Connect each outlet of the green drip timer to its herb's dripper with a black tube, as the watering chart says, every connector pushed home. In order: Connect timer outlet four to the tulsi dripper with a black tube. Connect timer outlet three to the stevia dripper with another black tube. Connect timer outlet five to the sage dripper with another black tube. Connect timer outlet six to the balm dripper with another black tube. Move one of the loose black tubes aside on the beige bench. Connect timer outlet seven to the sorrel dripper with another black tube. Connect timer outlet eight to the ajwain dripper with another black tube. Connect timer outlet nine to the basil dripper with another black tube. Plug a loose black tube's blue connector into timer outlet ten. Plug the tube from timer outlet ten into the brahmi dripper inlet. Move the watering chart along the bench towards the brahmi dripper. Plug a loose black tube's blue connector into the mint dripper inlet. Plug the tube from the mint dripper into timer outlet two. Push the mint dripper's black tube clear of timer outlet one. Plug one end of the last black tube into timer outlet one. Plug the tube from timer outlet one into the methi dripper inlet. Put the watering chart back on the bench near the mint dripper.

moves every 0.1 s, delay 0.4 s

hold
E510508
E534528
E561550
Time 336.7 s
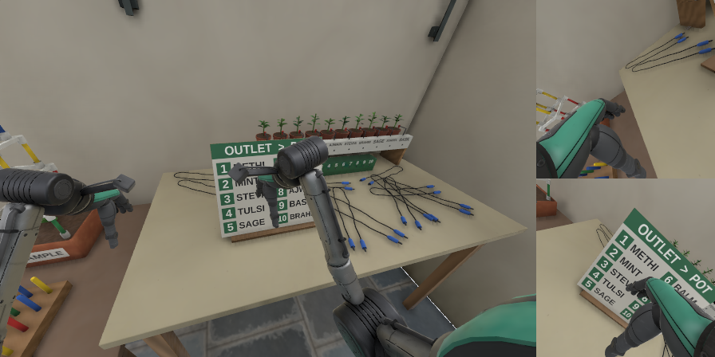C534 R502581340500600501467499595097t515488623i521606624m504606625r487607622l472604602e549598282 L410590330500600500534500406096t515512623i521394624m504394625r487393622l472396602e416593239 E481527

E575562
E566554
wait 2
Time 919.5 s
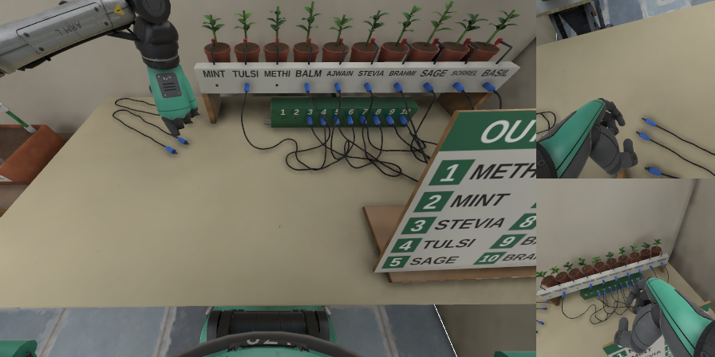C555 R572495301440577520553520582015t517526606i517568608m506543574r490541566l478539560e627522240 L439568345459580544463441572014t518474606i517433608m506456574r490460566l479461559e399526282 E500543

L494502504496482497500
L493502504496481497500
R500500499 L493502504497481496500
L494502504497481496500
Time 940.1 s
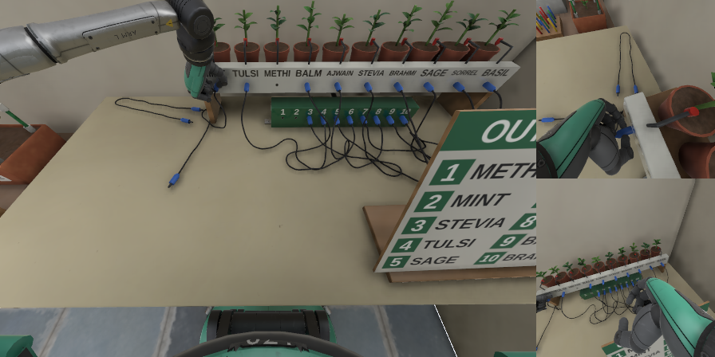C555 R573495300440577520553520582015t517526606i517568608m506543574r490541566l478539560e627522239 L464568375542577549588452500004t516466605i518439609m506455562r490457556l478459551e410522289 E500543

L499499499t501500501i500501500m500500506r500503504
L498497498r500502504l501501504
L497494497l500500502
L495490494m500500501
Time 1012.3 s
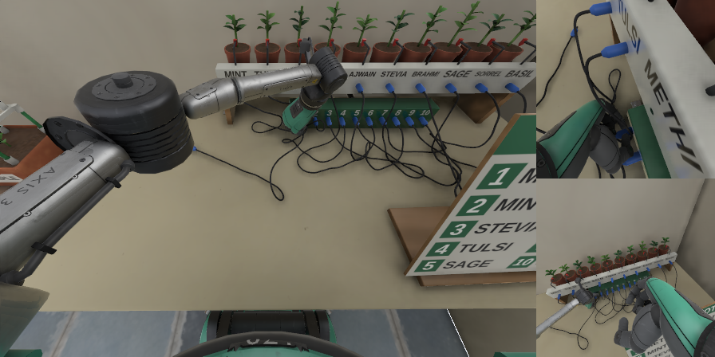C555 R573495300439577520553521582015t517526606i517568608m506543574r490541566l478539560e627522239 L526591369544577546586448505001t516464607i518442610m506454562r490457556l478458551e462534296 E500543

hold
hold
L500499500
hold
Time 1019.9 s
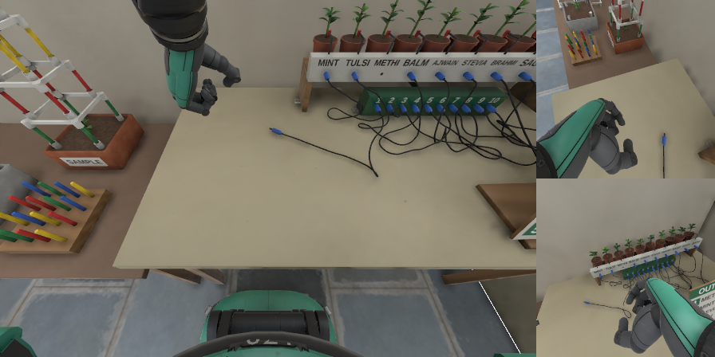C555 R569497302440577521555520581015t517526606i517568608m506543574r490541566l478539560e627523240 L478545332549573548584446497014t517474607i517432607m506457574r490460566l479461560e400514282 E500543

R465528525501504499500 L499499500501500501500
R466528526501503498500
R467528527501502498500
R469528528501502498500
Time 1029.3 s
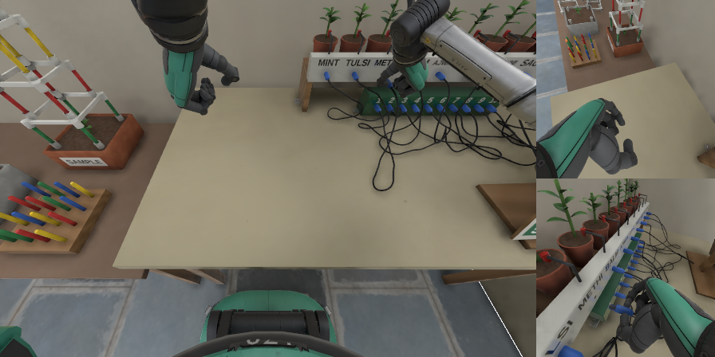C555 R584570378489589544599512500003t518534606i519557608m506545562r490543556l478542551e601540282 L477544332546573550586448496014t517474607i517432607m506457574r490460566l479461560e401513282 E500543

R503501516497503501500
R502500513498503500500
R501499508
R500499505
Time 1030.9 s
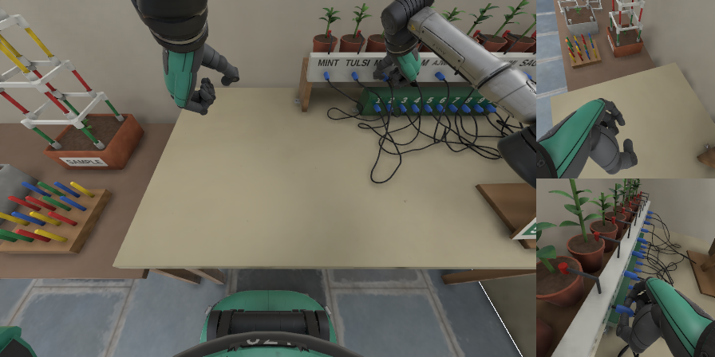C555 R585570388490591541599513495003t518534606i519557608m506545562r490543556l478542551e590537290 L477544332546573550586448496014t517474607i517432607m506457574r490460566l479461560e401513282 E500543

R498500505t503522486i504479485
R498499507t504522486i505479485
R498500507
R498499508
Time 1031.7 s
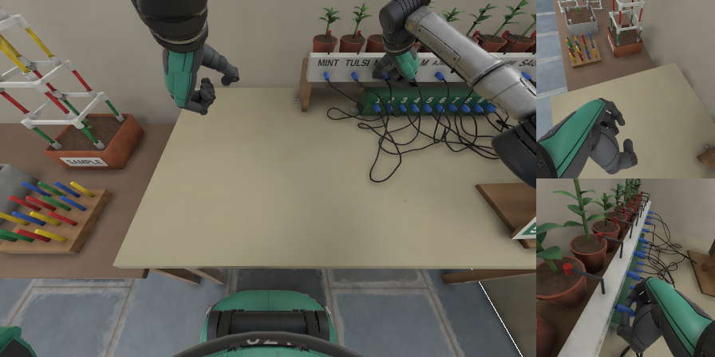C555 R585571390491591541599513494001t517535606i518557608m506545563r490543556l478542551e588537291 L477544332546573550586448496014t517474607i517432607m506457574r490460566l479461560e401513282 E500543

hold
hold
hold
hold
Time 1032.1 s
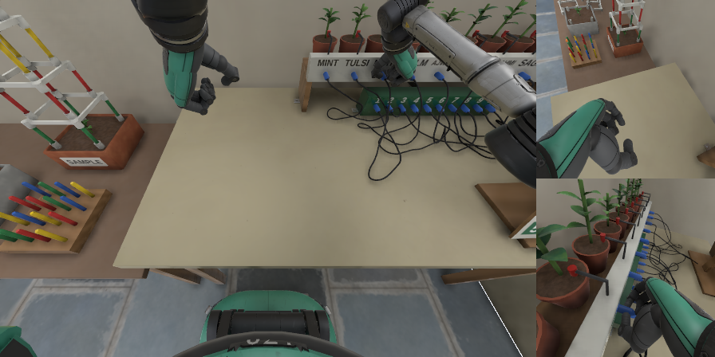C555 R585571392491591541599513494001t516536605i518558608m506545563r490543556l478542551e586536292 L477544332546573550586448496014t517474607i517432607m506457574r490460566l479461560e400513282 E500543

R497499504
R498499501
R499499498
R499499496
R499499497
hold
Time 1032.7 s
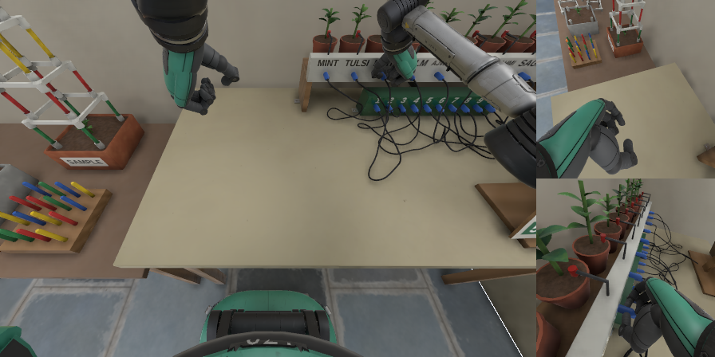C555 R585571392491591541599513494001t515536605i518558608m506545563r490543556l478542551e586536292 L477544332546573550586448496014t517474607i517432607m506457574r490460566l479461560e400513282 E500543

Rt503522486m500500499
hold
Rt502517490i504483489 Lt499503500i499497500
Rt500506497i501493497m500500501 Lt499509500i499492500
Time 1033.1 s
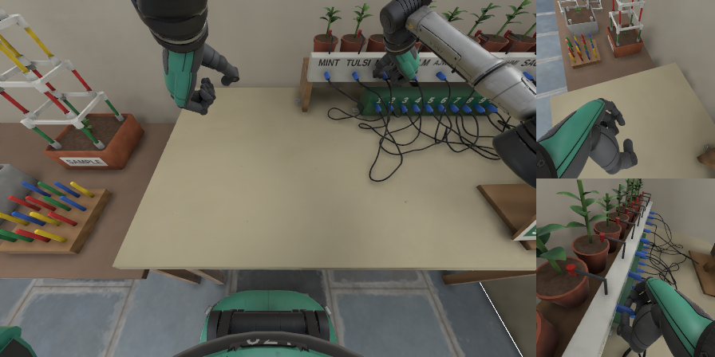C555 R585571390490591541599513495001t518535606i518557608m506545563r490543556l478542551e589537290 L477544332546573550586448496014t517474607i517432607m506457574r490460566l479461560e400513281 E500543

Rt500499500i500500501m500500501 Li499492500
Rt500499500i500501500
Rt501498500i500502499
Rt500498499
Rt500494500i499506499m500499502r500499501l500499501
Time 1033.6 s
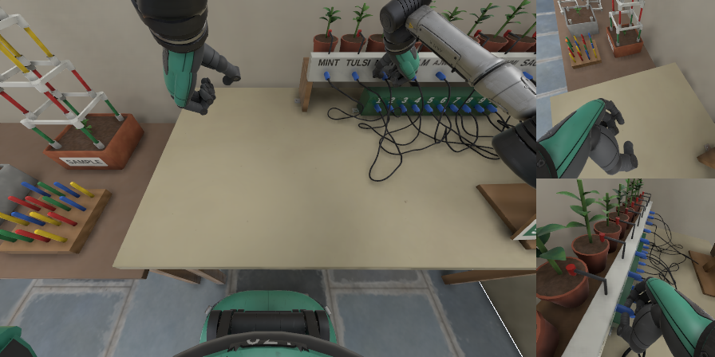C555 R585570390490591541599513495002t517535606i518558609m506545563r490543556l478542551e588536290 L477544332546573550586448496022t516479607i517427607m506457574r490460566l479461560e401513281 E500543

Rt499492501i499510499m500499505r500500503l501497503
Rt500495500i499508499m500498507r500499505l501498506
Rt500498500i500503500m500499507r500497505l501499504
R500499499m500500506r500498506l500500502
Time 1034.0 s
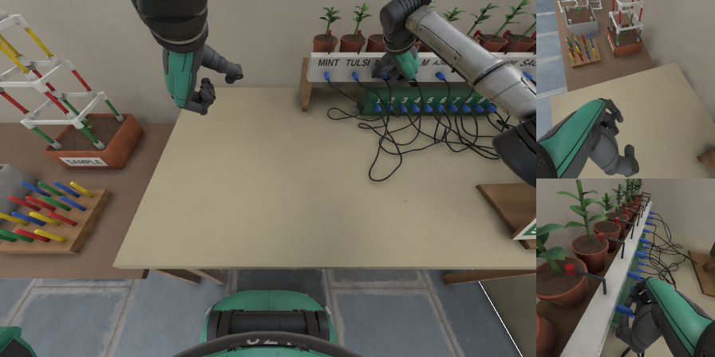C555 R585570390490591541599513495006t518532606i518560608m506545563r490543556l478542551e589537290 L477544332546573550586448496027t516483607i516424607m506457574r490460566l479461560e401513282 E500543

R501497498r500500503l500500502
R501494497r500501503
R501489495m500500501r500500502
R501485493l501500502
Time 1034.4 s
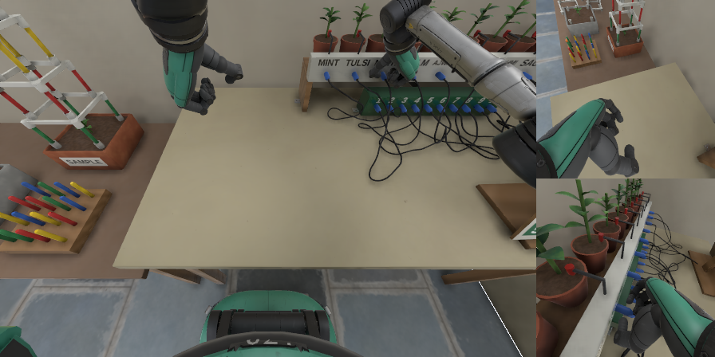C555 R585570390490591541599513495015t517526606i517568608m506543571r490541561l478540556e589537290 L477544332546573550586448496027t516483607i516424607m506457574r490460566l479461560e401513282 E500543

R501483493500500501500
R500481494
R499478495500499502500e505488498 L499499499500501500500
R496474496501498504500 L498499498500502500500
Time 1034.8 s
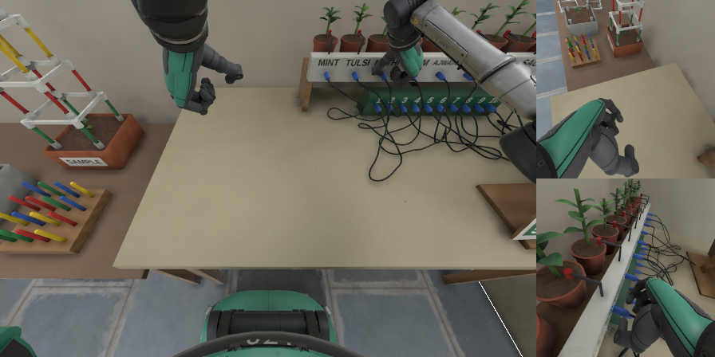C555 R585567388490591541599513495015t518526606i517568608m506544574r490541565l478540558e590536290 L477544332546573550586448496027t516483607i516424607m506457574r490460566l479461560e401513282 E500543

R494467496501498505500 L497499498500503500500
R491462495502497506500 L497500498500504501500
R488457494503496508500 L497500498500506501500
R486455492504494510500 L497499497500508501500
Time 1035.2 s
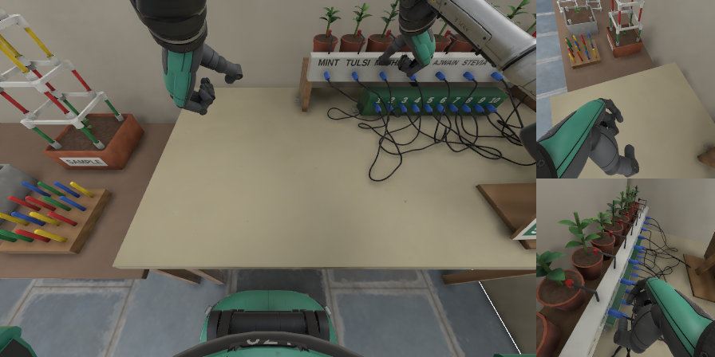C555 R585559386488590541599515496015t518526606i517568608m506544574r490541566l479540559e592533289 L477544332547573550586448496027t516483607i516424607m506457574r490460566l479461560e400513281 E500543

R483455490504493512500 L496498496500511501500
R480457488505491513500 L495499496500513501500
R478460485506490513500l500499501 L495499497500514501500
R478465483506489513500 L495499497501514501500
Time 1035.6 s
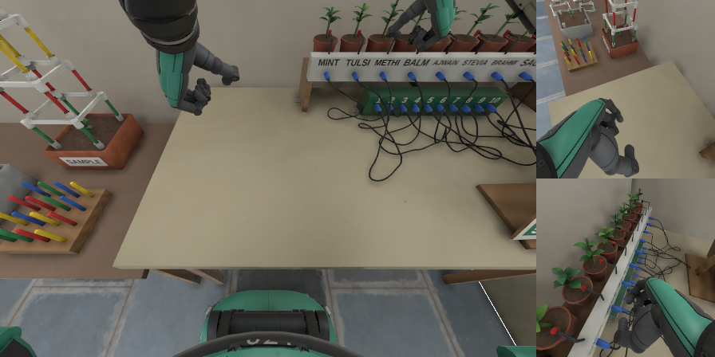C555 R580543384477587544597526501015t518526606i517568608m506544574r490541566l479540559e593527288 L476544331549574546586449489027t516483607i516424607m506457574r490460566l479461560e398514280 E500543

R479469480506489514500 L496498496501515501500
R479473478506489514500 L495499496501516501500
R480476473505488513500 L495499496501517501500
R482477469505488513500 L494499496501518501500
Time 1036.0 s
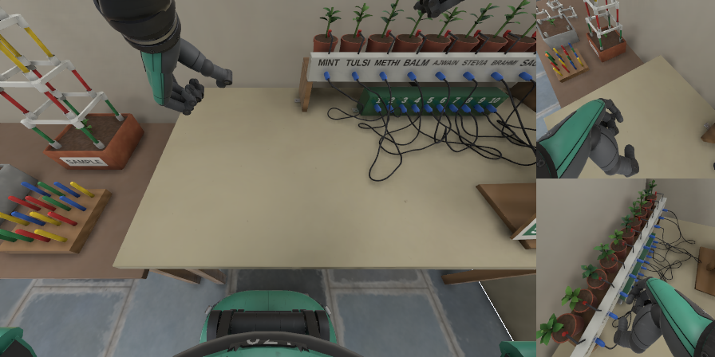C555 R571525379456577546589542515015t518526606i517568608m506544574r490541566l479539559e596523286 L475544329556575536583451473027t516483607i516424607m506457574r490460566l479461560e394515276 E500543

R485477463505488512500 L494498496501517501500
R490479459505489510500 L495499496501515501500
R496479457505491507500 L495499496501513501500
R501480459504492504500 L495499496501510501500
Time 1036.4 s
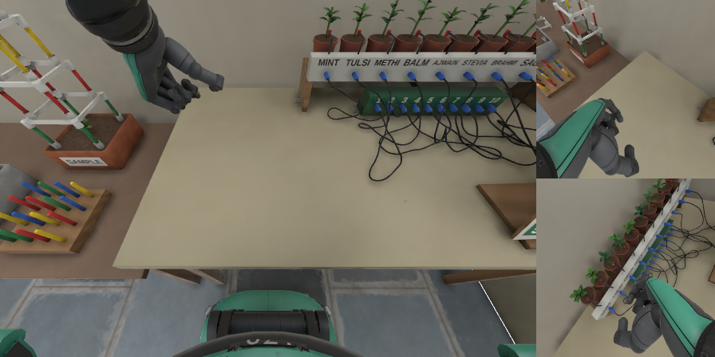C555 R561513369435563543576556533015t518526606i517568608m506544574r490541566l478539560e601524282 L473543327562575523575453454027t516483607i516424607m506457574r490460566l479461560e389517271 E500543

R503484468503494502500 L496499497501506500500
R504490479502497501500e507502491 L498499499500503500500
R502496490e503502496 L499500500
R501499498e500501500
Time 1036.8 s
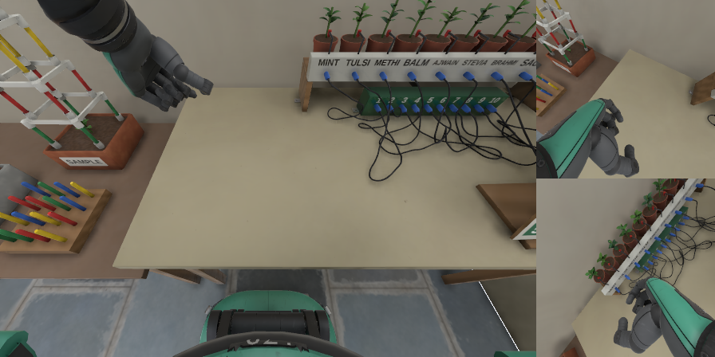C555 R558504352422550538563562547015t518526606i517568608m506544574r490541566l478539560e609527275 L471543325564576511564455438027t516483607i516424607m506457574r490460566l479461560e384520266 E500543

hold
hold
hold
B499498500
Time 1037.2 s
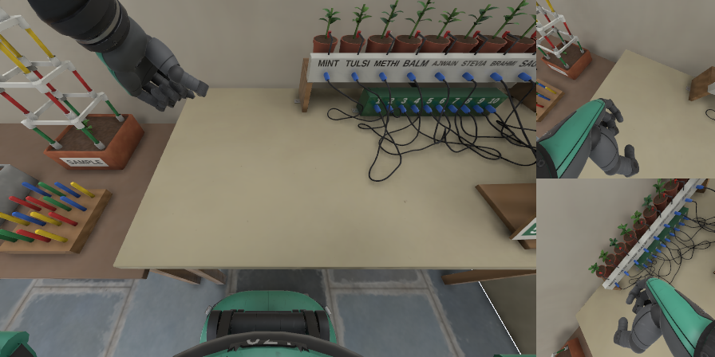C555 R559500345420548536560561551015t518526606i517568608m506544574r490541566l478539560e613527271 L470543325564576508562455435027t516483607i516424607m506457574r490460566l479461560e383520264 E500543

B498493500
R501500499 B497487500
B497481500
B495476500
B494471501
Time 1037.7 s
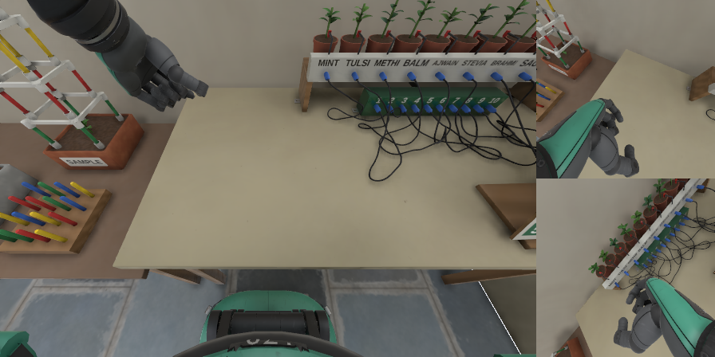C555 R559500345420548536560562551015t518526606i517568608m506544574r490541566l478539560e613527271 L470543325564576508562455436027t516483607i516424607m506457574r490460566l479461560e383520264 E500543

B493466501
B492462500
B491458500
B491454501
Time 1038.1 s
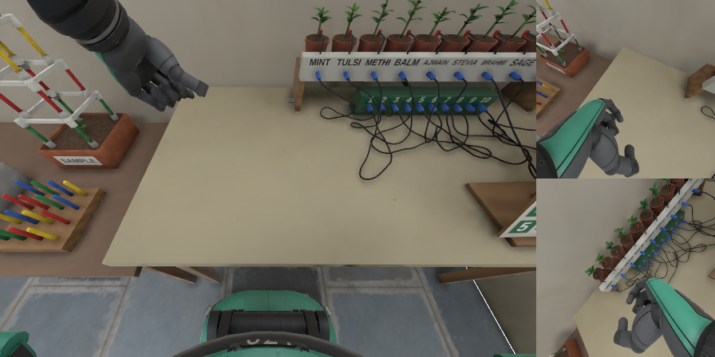C555 R559500345420548536560562551015t518526606i517568608m506544574r490541566l478539560e613527271 L470543325564576508562455436027t516483607i516424607m506457574r490460566l479461560e383520264 E500543

B490450501
B489447500
B488444500
B488442501
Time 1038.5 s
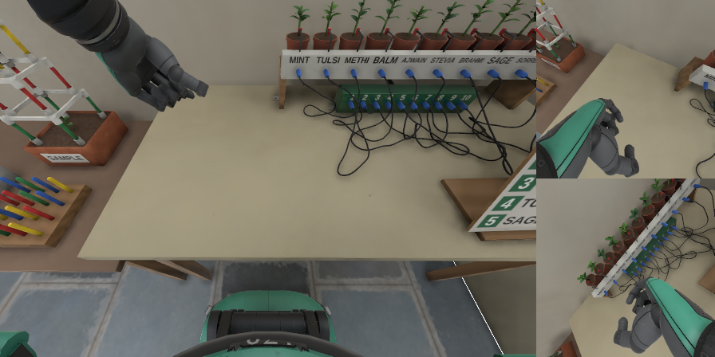C555 R559500345420549536560562551015t518526606i517568608m506544574r490541566l478539560e613527271 L470543325564576508562455436027t516483607i516424607m506457574r490460566l479461560e383520264 E500543

B488441501
B488440501
L500500500 B488440500
B488439500
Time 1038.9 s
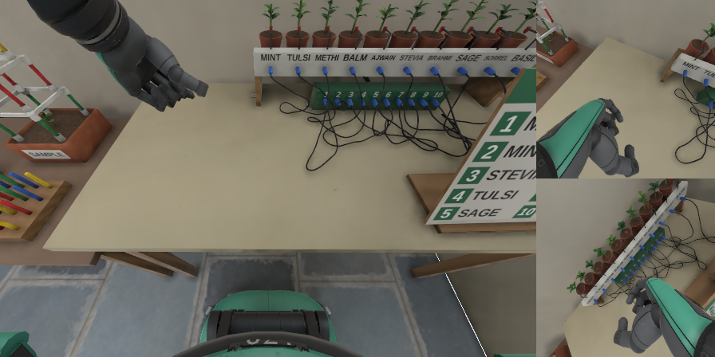C555 R559500345420548536560562551015t518526606i517568608m506544574r490541566l478539560e613527271 L470543325564576508562455436027t516483607i516424607m506457574r490460566l479461560e383520264 E500543

B487440501
B487441501
B488443500
B489445500
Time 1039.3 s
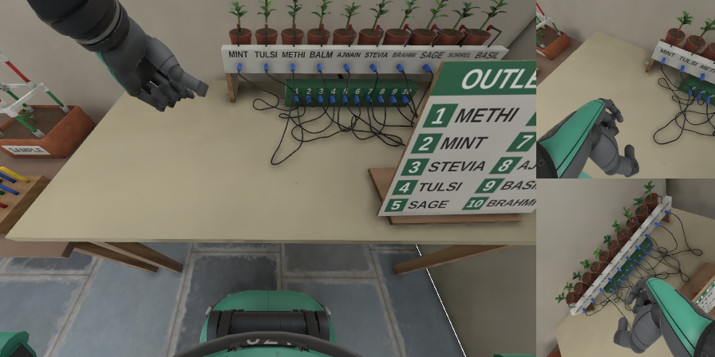C555 R559500345420548536560562551015t518526606i517568608m506544574r490541566l478539560e613527271 L470543325564576508562455436027t516483607i516424607m506457574r490460566l479461560e383520264 E500543

B489447501
B490450501
B491454501
B491458500
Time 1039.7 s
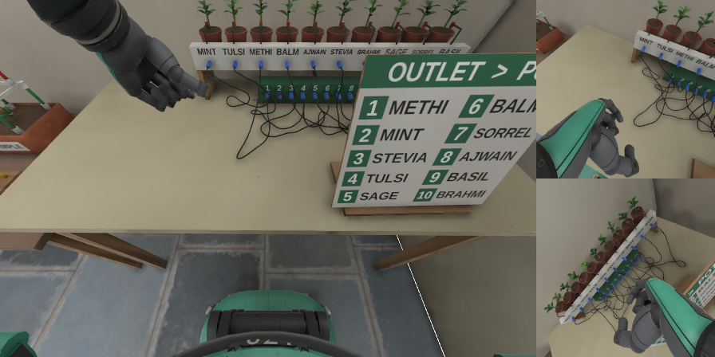C555 R559500345420548536560562551015t518526606i517568608m506544574r490541566l478539560e613527271 L470543325564576508562455436027t516483607i516424607m506457574r490460566l479461560e383520265 E500543

B492462500
B493466500
B494471500
B495477500
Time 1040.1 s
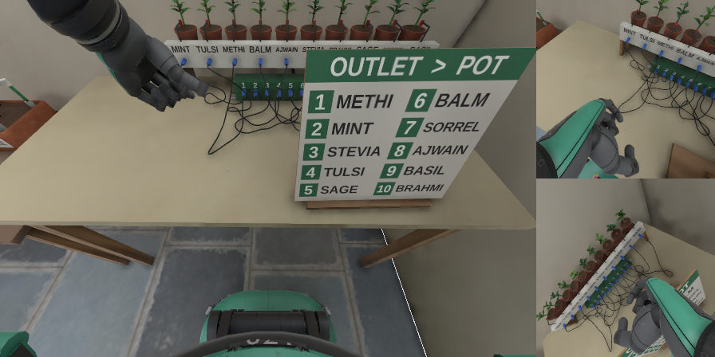C555 R559500345420548536560562551015t518526606i517568608m506544574r490541566l478539560e612527271 L470543325564576508562455436027t516483607i516424607m506457574r490460566l479461560e383520264 E500543

B497482500
B498487500
B498493501
hold
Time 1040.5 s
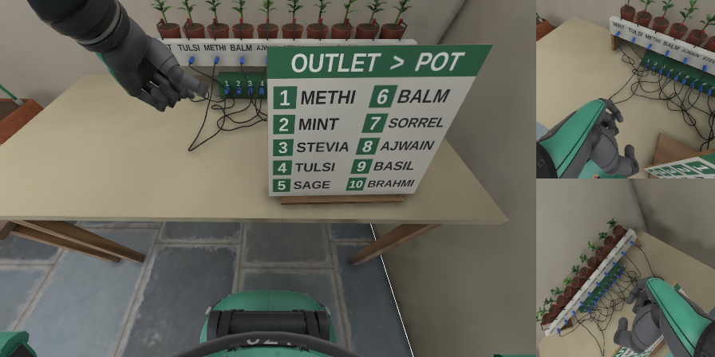C555 R559500345420548536560562551015t518526606i517568608m506544574r490541566l478539560e612527271 L470543325564576508562455436027t516483607i516424607m506457574r490460566l479461560e383520264 E500543

hold
hold
hold
hold
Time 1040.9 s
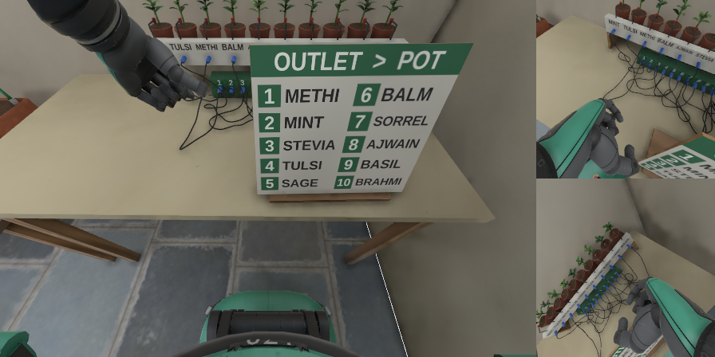C555 R559500345420548535560562551015t518526606i517568608m506544574r490541566l478539560e612527271 L470543325564576508562455436027t516483607i516424607m506457574r490460566l479461560e383520264 E500543

hold
hold
hold
hold
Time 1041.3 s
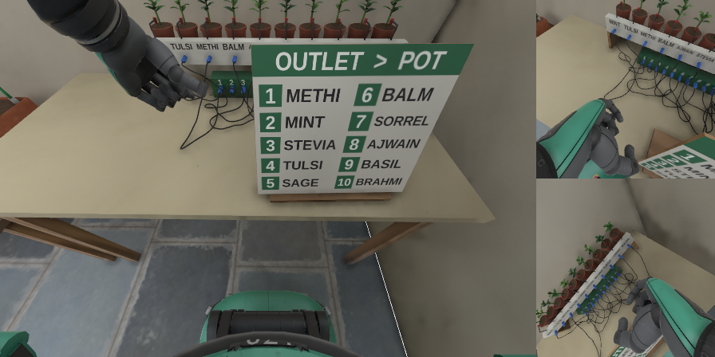C555 R559500345420548536560562551015t518526606i517568608m506544574r490541566l478539560e613527271 L470543325564576508562455436027t516483607i516424607m506457574r490460566l479461560e383520264 E500543

hold
R499501493502499501500t499498500i499502500 L501502500500501500500
R498502485504497503500t499492500i499507499 L503503500500503500500
R503504476507492504500i499508499 L504504500501507501500
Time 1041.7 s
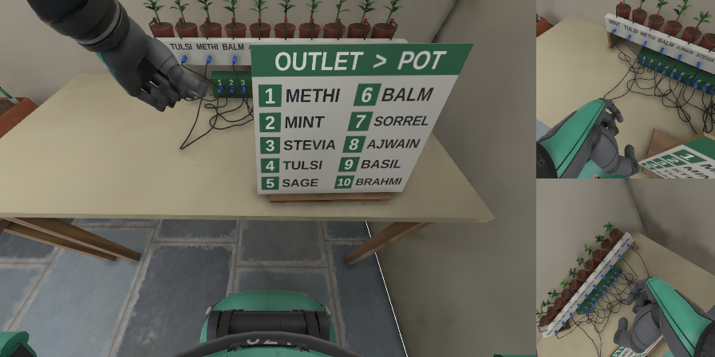C555 R559500345420548536560562551015t518526606i517568608m506544574r490541566l478539560e613527271 L470543325564576508562455436027t516483607i516424607m506457574r490460566l479461560e383520264 E500543

R511507470508488504500t499494500i499506500 L506502501501510501500
R519510472507485502500 L505499501501512501500
R525511477506483500500 L504496501501513501500
R528512482504481498500 L503495501501513501500
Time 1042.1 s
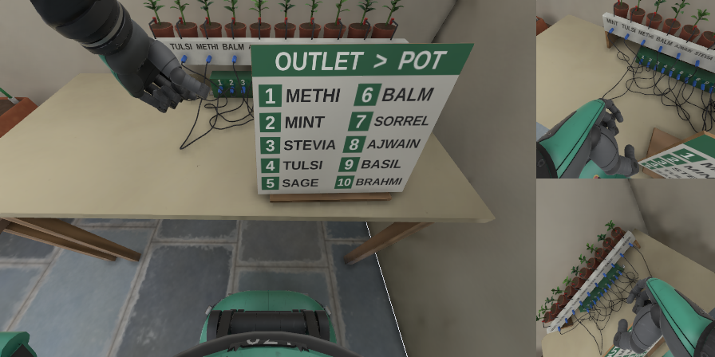C555 R558500341418545535557561555022t517522606i517572607m506544574r490541566l478539560e615529268 L471544325564576506560455434027t516483607i516424607m506457574r490460566l479461560e383520264 E500543

R529514486504482496500 L503495501501513501500
R530516490504482495500 L503495501501513501500
R530517492503483494500 L503496501501513501500
R530520493502483493500 L503497501501513500500
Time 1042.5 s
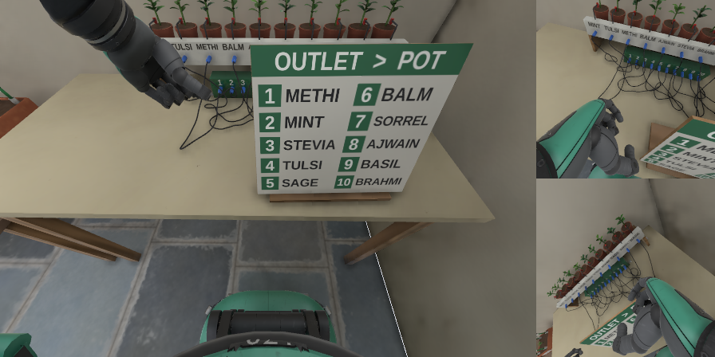C555 R566505330411540520541556572027t516518606i516576608m506544574r490541566l478539560e624533250 L472544325563577496548457423027t516483607i516424607m506457574r490460566l479461560e383521265 E500543

R529523495503483492500 L503498501501512500500
R527526497503483491500 L503499501501512501500
R526528499503484490500 L503501501501512501500
R523531500503485489500 L505504501501511500500
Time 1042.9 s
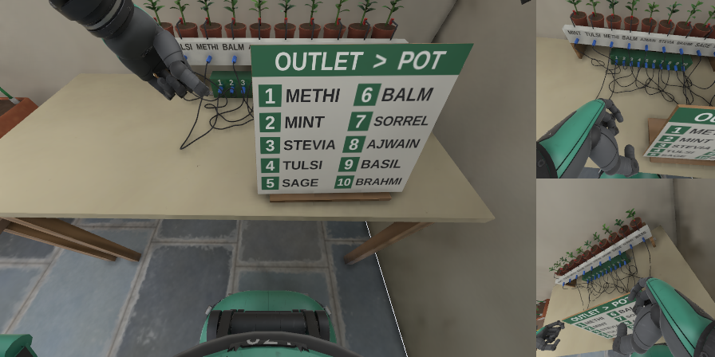C555 R579512324411546498524551583028t516518606i516576608m506544574r490541566l478539560e627531239 L473542325560579485533459415027t516483607i516424607m506457574r490460566l479461560e384521266 E500543

R520535501503486488500 L505507501501510500500
R516539503503487486500 L506511500501510500500
R512543505503489485500 L507515500501510500500
R506545506503491485500 L508520500500508500500
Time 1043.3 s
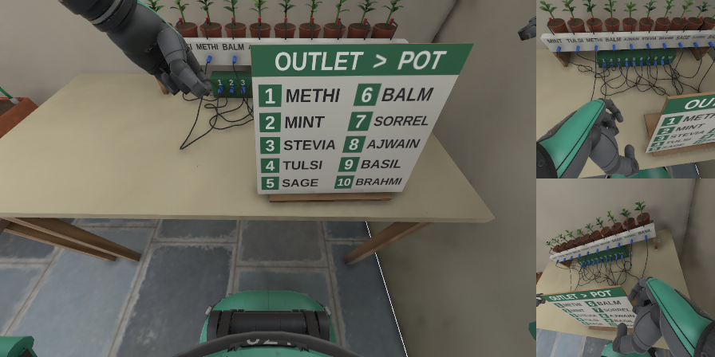C555 R591524322420557479509545589028t516518606i516576608m506544574r490541566l478539560e627533240 L475542325556579476518460410027t516483607i516424607m506457574r490460566l479461560e385522268 E500543

R502544506503493486500 L509521500500506500500e502504503
R499534505502495490500 L507518500501504500500
R497522503501498493500 L504511500501502500500
R498510502 L502506500
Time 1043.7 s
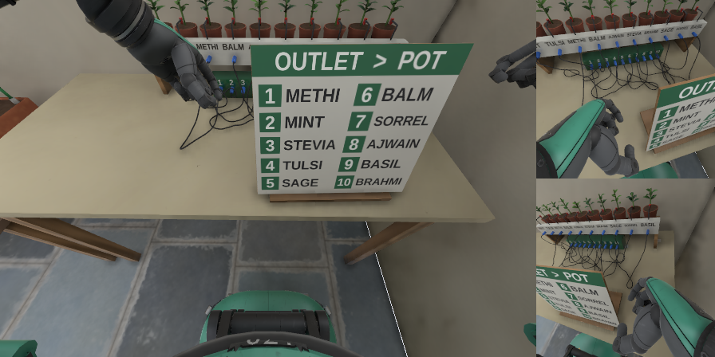C555 R597541323437571469501541591028t516518606i516576608m506544574r490541566l478539560e626536242 L477547325552580469505461408027t516483607i516424607m506457574r490460566l479461560e386524269 E500543

hold
hold
hold
R496501500 L503501499
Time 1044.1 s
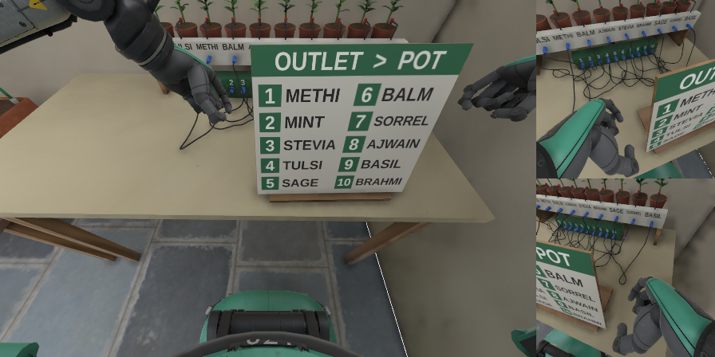C555 R597554325450580466500539592028t516518606i516576608m506544574r490541566l478539560e626537240 L480554325550580467500462408027t516483607i516424607m506457574r490460566l479461560e387526270 E500543

R491503500 L507503499
R485505500 L514505500
R481507500 L519507500
R480507500 L520507500
R481506500 L519506499
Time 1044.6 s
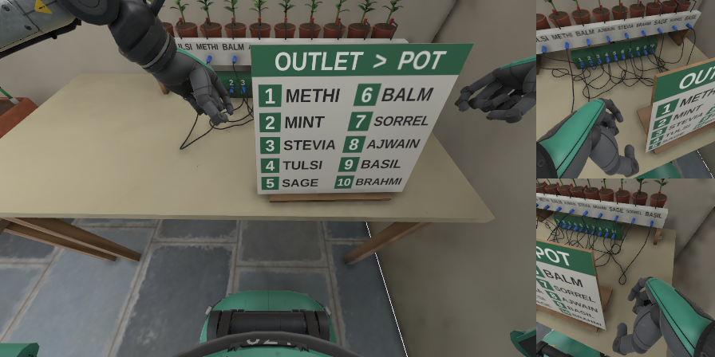C555 R596555325450580467500539592028t516518606i516576608m506544574r490541566l478539560e627537240 L481555325550580467500462408027t516483607i516424607m506457574r490460566l479461560e387526271 E500543

R481506500 L519506499
R480506500 L518507499
R483505500 L516505499
R486503500 L514503500
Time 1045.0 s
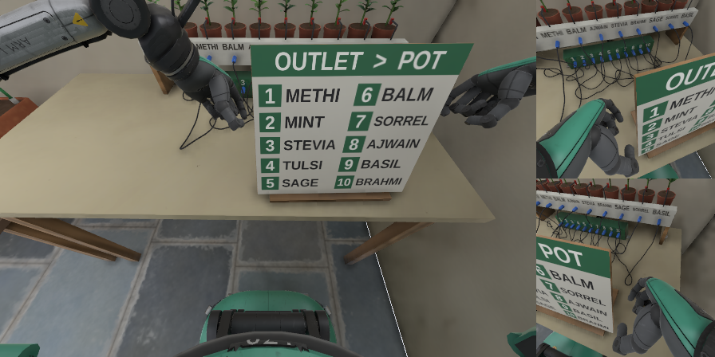C555 R588558325450580467500539592028t516518606i516576608m506544574r490541566l478539560e626538240 L489558325550580467500461408027t516483607i516424607m506457574r490460566l479461560e392527276 E500543

R490502499 L509502500
R494501499 L506501499
hold
R499500500
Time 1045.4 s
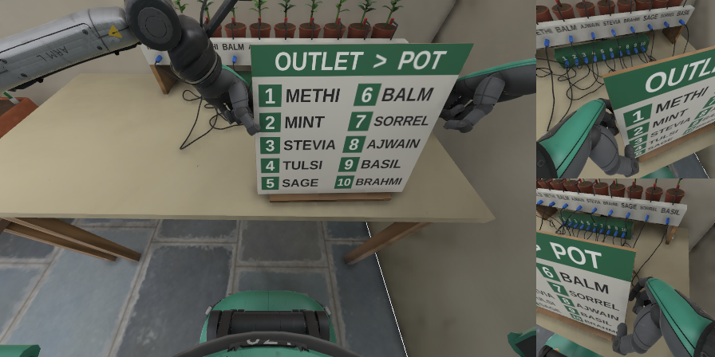C555 R581560325450580467500538592028t516518606i516576608m506544574r490541566l478539560e626540240 L496560325550580467500461408027t516483607i516424607m506457574r490460566l479461560e395528279 E500543

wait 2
Rt500503500i500497500 Lt500497500i500503500
Rt501505500i501495500 Lt500495500i500505500
Ri501495500
Ri501495500 Li501505500
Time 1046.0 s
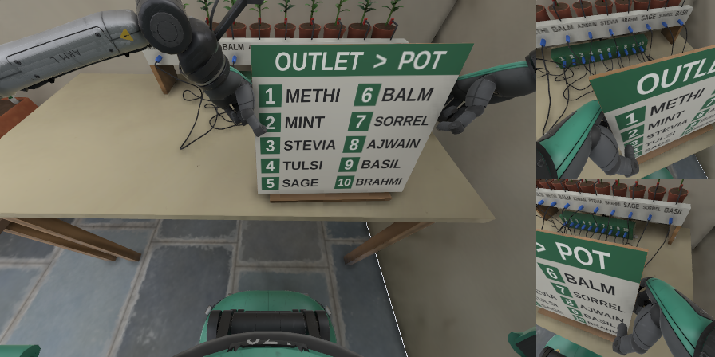C555 R579561325450580467500538592027t516518606i516576608m506543574r490541566l478539560e626541241 L498561325550580467500461408028t516483607i516424607m506456574r490460566l479461560e397528281 E500543

Ri500495500 Li501505500
Rt500501500i500495500 Lt501499499i501505500
Rt499496500i500495500 Lt500504499i500505500
Ri501495500 Lt500504500i500505500
Ri501495500 Li500505500
